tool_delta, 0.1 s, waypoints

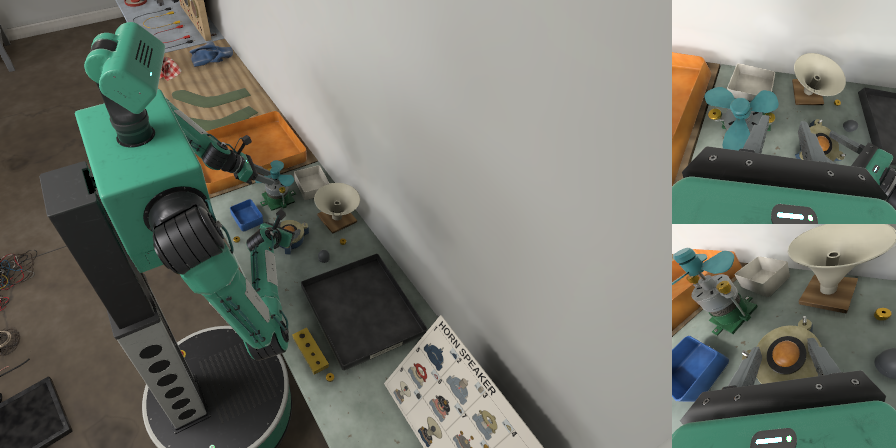R -169 1322 1159, 31 56 77, 91 5 -41, 68. L -237 1187 1281, 71 66 23, 35 -6 -93, 44. Base. Camera 2183, 0 75 67, 100 0 0

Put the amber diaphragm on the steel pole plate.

R512503481500500500500 L500500500500500500500 B501500500
